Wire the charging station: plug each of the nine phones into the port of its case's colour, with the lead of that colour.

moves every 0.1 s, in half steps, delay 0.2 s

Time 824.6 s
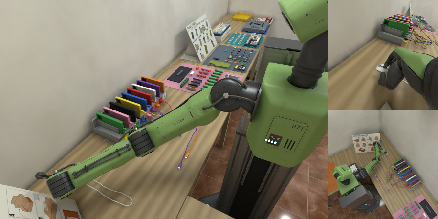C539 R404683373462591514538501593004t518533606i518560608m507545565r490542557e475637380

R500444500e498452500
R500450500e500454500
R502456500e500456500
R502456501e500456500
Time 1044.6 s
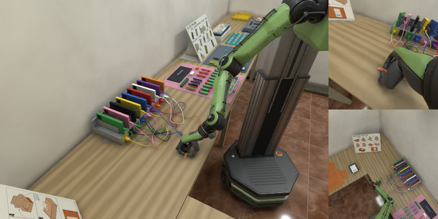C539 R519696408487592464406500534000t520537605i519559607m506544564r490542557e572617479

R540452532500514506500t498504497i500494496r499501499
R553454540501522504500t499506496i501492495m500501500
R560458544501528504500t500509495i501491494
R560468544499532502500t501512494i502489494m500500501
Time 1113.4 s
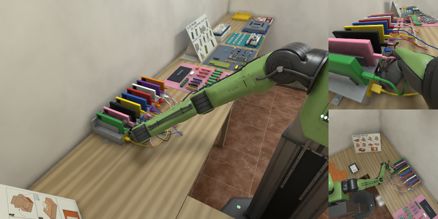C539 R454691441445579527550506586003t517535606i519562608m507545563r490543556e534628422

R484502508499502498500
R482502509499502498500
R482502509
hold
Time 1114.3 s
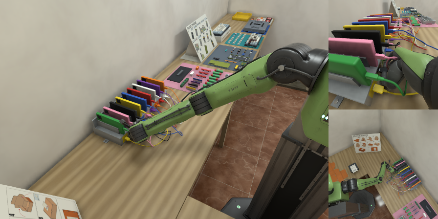C539 R453691442447580527552506585003t515536605i519562608m507545563r490543556e532628420

R482504509497500499500
R480504510
R479504511
hold
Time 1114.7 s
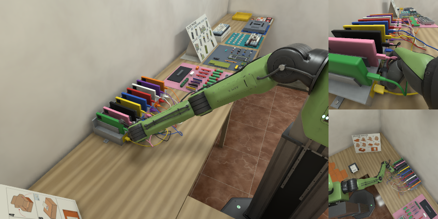C539 R453691442448581527553506585002t514536605i519562608m507545563r490543556e531627418

hold
hold
hold
hold
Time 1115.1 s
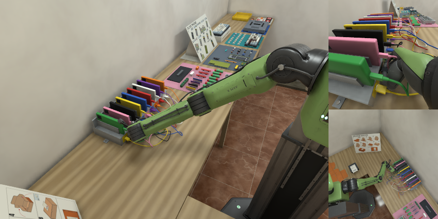C539 R452691442448581527553506585002t515536605i519562608m507545563r490543556e531627418

R487500506
R487500506499498498500
hold
hold
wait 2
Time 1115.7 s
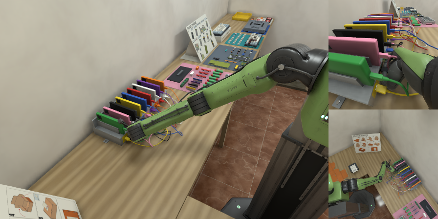C539 R452691442448581527553506585002t514536605i518562608m507545563r490543556e530627418

R487502506
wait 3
R492500505
R495500503501498502500
R499500503502496503500
R503500501502496503500
R504500500502496503500
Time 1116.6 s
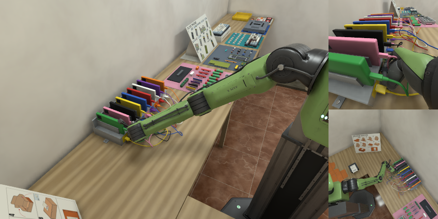C539 R452691442447581527552506585002t515536605i519562608m507545563r490543556e532627420

R506500498
R506500498501498502500
R508500497
hold
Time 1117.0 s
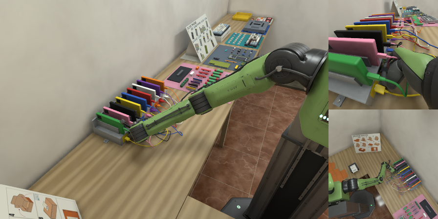C539 R452691442445579526550506586002t516536605i519562609m507545563r490543556e533628422

R505500497
hold
hold
hold
hold
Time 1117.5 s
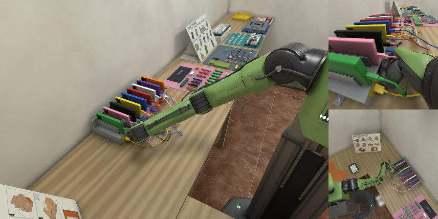C539 R452691442445579526549506587002t516536606i519561609m507545563r490543556e533628422

hold
R502500499t503520488i503480486m500500501
R500500500500500500500t502510494i501488492m500499505r500498504
R499498503t502498500i500499498m499499506r500497507
Rt501493502i499503499m499498508r500499507
R501498502500500504500t502493502i500504499m500500509r500499507
R502498499500500507500t501494502i499504500m500501509r500499506
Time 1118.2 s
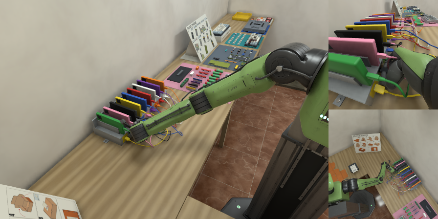C539 R452691442445579526549506587003t517534605i518561608m506543567r490541561e533627421

R503498498500500507500t501495500m500501506r500499505
R506496498t500496500m500502505
R511492498502500503500t499499499i500499500
R516486495503500505500t499502500r500501500
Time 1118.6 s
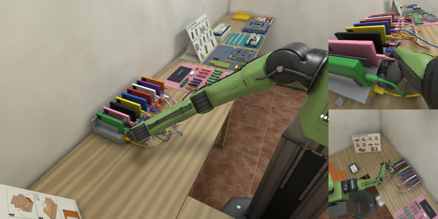C539 R453690442442577526549508587011t518528607i517566608m506543575r490540568e535628423

R521484492504500507500m499501500r500500498
R523484488503500505500m500500498r500500497
R525484487504500502500
R523486488504500500500m500500498
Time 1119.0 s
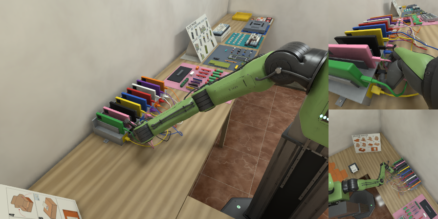C539 R456688441439574528549507587011t517529607i517565608m506544577r490540568e538627427

R515492493m500499498
hold
R502498499
hold
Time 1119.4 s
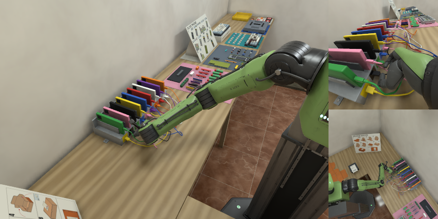C539 R460685439439574530549506587010t517529607i518565608m506543574r490540566e540627429

hold
hold
R508490495503500493500
R517478489507500489500
R527456478510500489500
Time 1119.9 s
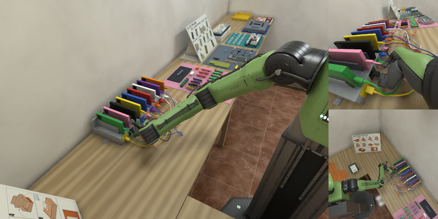C539 R461685438440574530549504587010t517529607i518565608m506543574r490540566e540627430

R530440469512500493500
R516426459507494500500
R499420453504488507500
R487422454502484511500
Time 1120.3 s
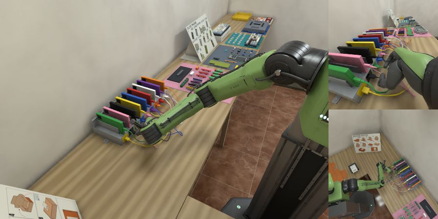C539 R465673432443575534548496588010t517529607i518565608m506543574r490540566e540625432

R487428456499486510500
R489442464498488508500
R493454471500490507500
R497474483500494504500
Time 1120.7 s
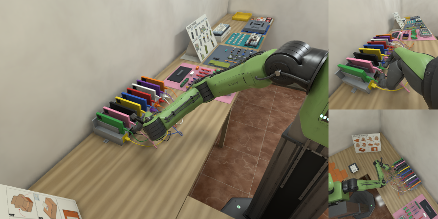C539 R463658423435571528539499592010t517529607i518565608m506543574r490540566e537621434

hold
hold
hold
R500504500
R500516500e501516502
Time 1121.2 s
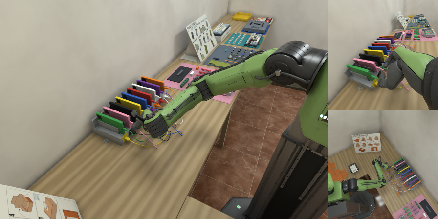C539 R462655421433570526536500593010t517529607i518565608m506543574r490540566e536620435

R502534499e501536502
R499548498e500548500
R499556498e502550499
R499558498e504550500
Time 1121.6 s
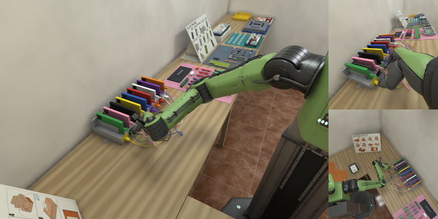C539 R462661421433570526536500593010t517529607i518565608m506543574r490540566e536626435

R502554499e503548501
R501542497e500544500
R499528498e497536502
R499510498
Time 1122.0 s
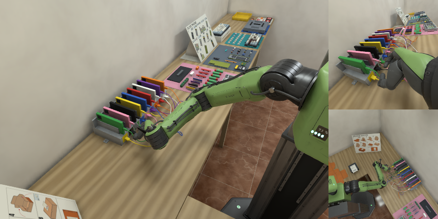C539 R462672421433570526536500593010t517529607i518565608m506543574r490540566e537637435

hold
hold
hold
hold
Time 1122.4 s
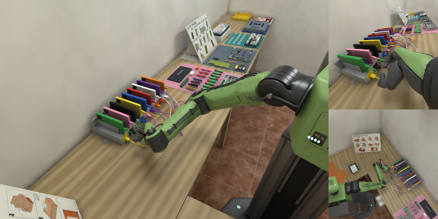C539 R462673421433570526536500593010t517529607i518565608m506543574r490540566e536639435

R490510504500504496500
R484518508498508489500
R479522511496514486500
R477526512495516484500
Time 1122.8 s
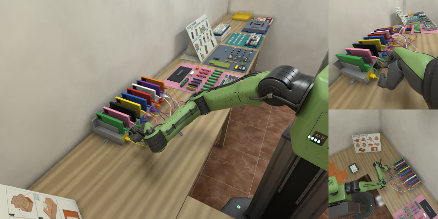C539 R461675422436572528539499592010t517529607i518565608m506543574r490540566e535640433

R475528513495516484500
R477530512493512485500
R480528513494508490500
R481526512496504493500
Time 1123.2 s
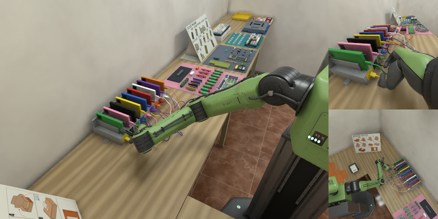C539 R456681425448580531549497587010t517529607i518565608m506543574r490540566e531643424

R486520511496502498500
R489514509
R493508504
hold
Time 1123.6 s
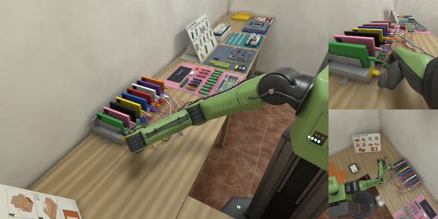C539 R453686427451582530550498586010t517529607i518565608m506543574r490540566e529643421

hold
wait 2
R495508503499498506500
R488514507498498508500
R486518511498500504500
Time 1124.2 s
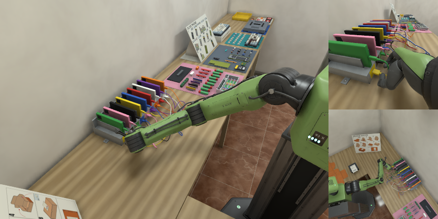C539 R453686427451582530550499586010t517529607i518565608m506543574r490540566e529643421

R483516511496500498500
R484514508
R488510507498500497500
R492506505498500497500
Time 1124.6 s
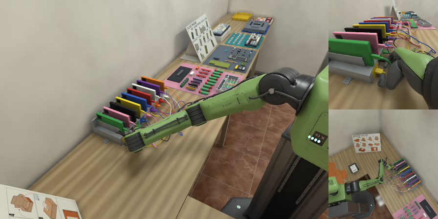C539 R449690429449581528550501587010t517529607i518565608m506543574r490540566e528643420

R493504504
hold
hold
Rm499501501
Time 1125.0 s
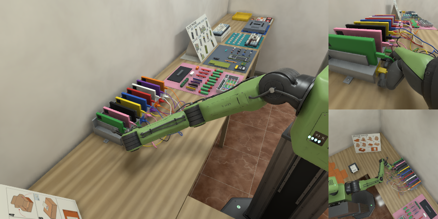C539 R448691430450583527550502587010t517529607i518565608m506543574r490540566e527643419

hold
Rt500504500i500496500m500500501
Rt500505500i500495500
hold
Rt500501500i500495500
Rt501501498i501496498m500500499r500500499
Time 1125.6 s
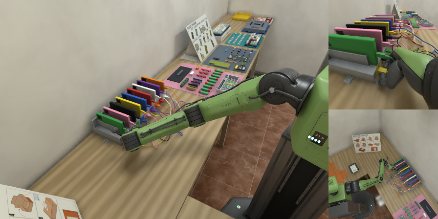C539 R448691430450583527550502587004t517533607i518561609m506543574r490540566e527643419

Rt501506496i502492496m500500497r500500497
Rt501511494i502488493m500500497
Ri502489494m500500497r500500497
Rm500500497r500500497
Rm500500497
Rm500500497r500500497
Rm500500497
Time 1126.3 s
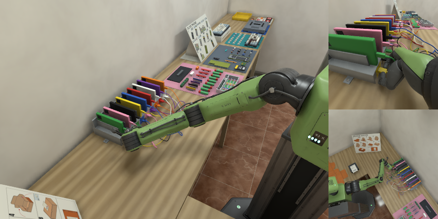C539 R448691430450583527550502587003t518533606i518560608m506544569r490540561e527643419

Rm500500497r500501497
hold
Rm500501498r500501498
Rt501514493i502486492r500501499
R498502501t502521488i504479487r500502499
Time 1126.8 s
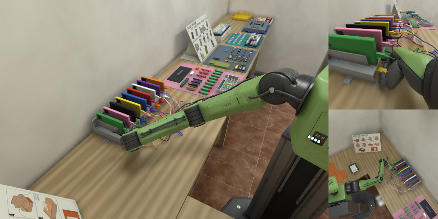C539 R448691430450583527550502587004t518533606i518560608m506544564r490541557e527643419

Rt503523486i505477485
R497504502499500498500i505477484m500500499
R493504504t503524485
R492502505499502498500
R490502506499502498500
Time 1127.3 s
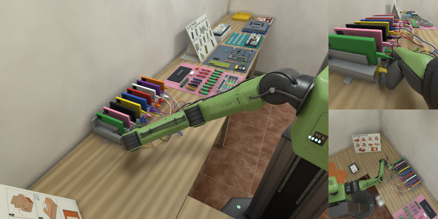C539 R448691430451583527550502587004t518533606i518560608m506545563r490543556e527642418

hold
R490504506
hold
hold
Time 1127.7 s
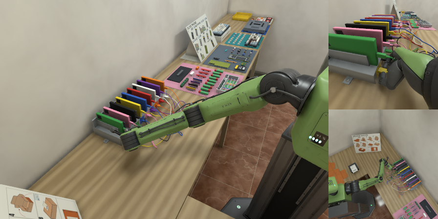C539 R447691431452583527551501586004t517534606i518560608m506545563r490543556e526642417

hold
R489502505499500498500
R487502506498502497500
R484502508
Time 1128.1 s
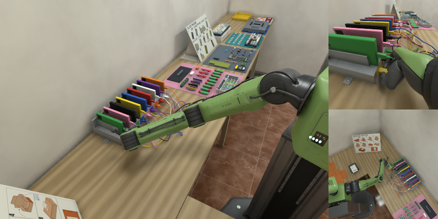C539 R447691431452584527551501586004t516534606i518560608m506545563r490543556e526642417

R484502508
R485502507497500499500
hold
hold
